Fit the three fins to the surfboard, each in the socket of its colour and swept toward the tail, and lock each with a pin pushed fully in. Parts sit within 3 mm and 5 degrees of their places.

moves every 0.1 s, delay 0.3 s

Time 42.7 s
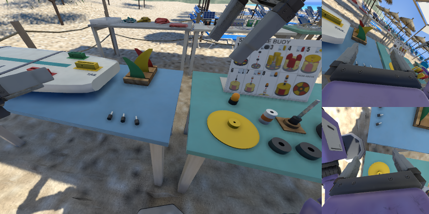C542 R535520320457590508490487599094e604528275 L430536317547507588581457460094e368586215 E493542

hold
R500498500 L500498500
R500494500e500494500 L500494500e500494500
R500488500e500488500 L500488500e500488500
R500481499e501481500 L500481500e500481499
R500475499e499476500 L500475500e500475500
R500469500e496471499 L500469500e499471503
R500469500e497471499 L500469500e499471503
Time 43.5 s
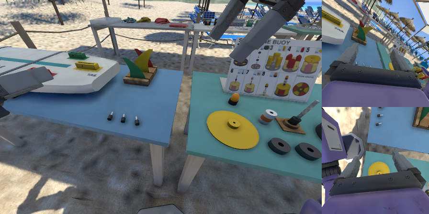C542 R535520320457590508490487599094e604527275 L430536317547507588581457460094e368585215 E493542

R500471500e499472500 L500472500e500473501
R500473500e500473500 L500473500e500473500
R500474500e501474500 L500474499e500474499
R500474500e500474500 L501473499e500474500
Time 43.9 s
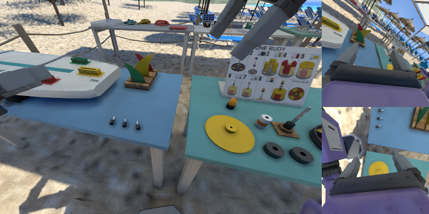C542 R535518320457590508490487599094e603525275 L430534318547507588581457460094e368584216 E493542

R500473500e500474500 L500473500e500474500
R500473500e500473500 L500473500e500473501
R500472500e500473500 L500473500e500473500
R500473500e500473500 L500473500e500473500
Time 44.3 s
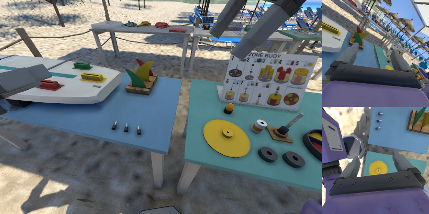C542 R535518320457590508490487599094e603526275 L430534317547507588581457460094e368584216 E493542

R500474500e500474500 L500473500e500473500
R500475500e500474500 L500474500e500474500
R500475500e501475500 L500475500e500475499
R500474500e501474500 L500474500e500474499
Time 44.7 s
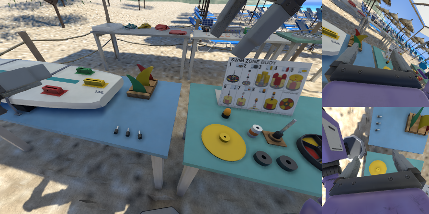C542 R535518320457590508490487599094e603526275 L430534317547507588581457460094e368584216 E493542

R500473500e501473500 L500473500e500473500
R501473500e501473500 L500473500e500473499
R501476500e502475500 L500476500e501475498
R500482500e504479501 L500482500e501479497
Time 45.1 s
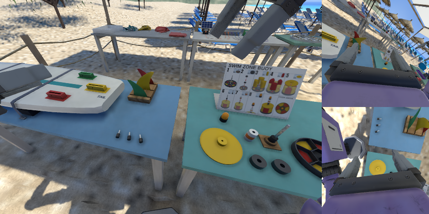C542 R535518320457590508490487599094e603527275 L430534317547507588581457460094e368585216 E493542

R500489500e503486501 L501489500e501487497
hold
hold
L499499500
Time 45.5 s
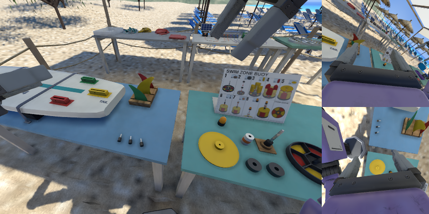C542 R535520320457590508490487599094e604527275 L430536318547507588581457460094e368585215 E493542

hold
hold
hold
R500501501500502500460 L496503498498499502460
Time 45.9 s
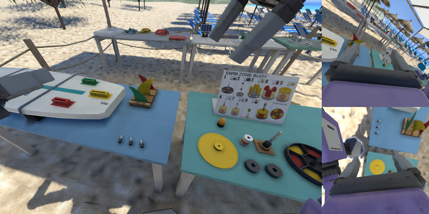C542 R535520320457590508490487599094e604528275 L430536318547507588581457460094e368586215 E493542

R500503502499505499460 L491509495495498504460
R501506504498509498460 L483518490491496508460
R501509505497513497484 L475526486487495511482
R502512507496517496500 L469532483485494513500
R502515508495521496500 L466535482483493514500
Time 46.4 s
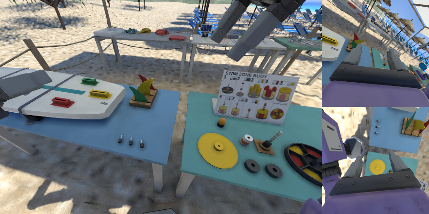C542 R535521321458590508493488599053e604528275 L428538317546511588582458462052e369587214 E493542

R502516509495523496500 L466536481482492515500
R502517509495523496500 L465536481482492515500
R503517509495523495500 L465536480482492515500
R503517508494523495500 L464535479482493515500
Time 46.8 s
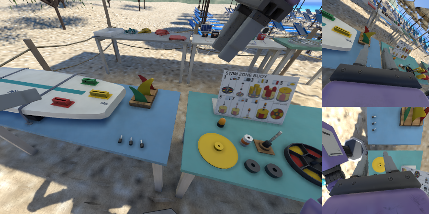C542 R535525323464592512513492599045e605528275 L418549311536532587590465475040e370591210 E493542

R503517508494523495500 L464535479481492516500
R502516508495523495500 L464534479481492516500
R503516508495523495500 L465534480482492515500
R503516508495523495500 L467531480483493514500
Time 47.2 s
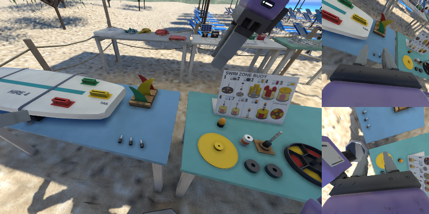C542 R536530326471595514536497593045e604528275 L407559305523552582596476488040e371592207 E493542

R503516508495523496500 L472525484486494511500
R502517508495523496500 L480518488490496509500
R502517507495523495500 L489510494
R502517507495523495500
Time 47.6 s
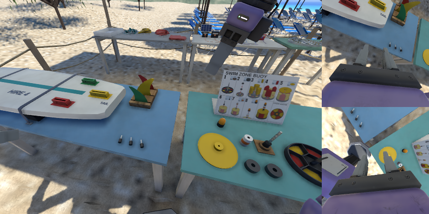C542 R537536329482597515562500578045e603527276 L394572297504572569600494501040e373591202 E493542

R503516507495522495500
R502516507495522496500
R503516508494522495500
R502516507494523495500
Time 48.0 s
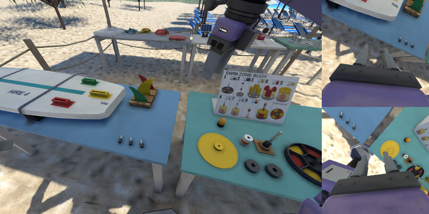C542 R538542331491599512581500558045e600526278 L390576295498576565600500504040e374591200 E493542

R502516507494523495500
R502516506495523495500
R502516506495523496500
R502516506495523496500
